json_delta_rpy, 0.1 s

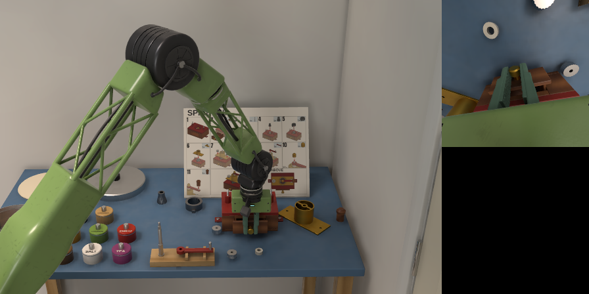R 826 -138 20, -1 -1 -100, -62 78 0, 19. Base. Camera -285 -900 1002, 70 55 -46, 61 -79 -1

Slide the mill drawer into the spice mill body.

{"arm": {"position": {"x": 3.2, "y": 2.3, "z": 0.1}, "grip": 0.00}}
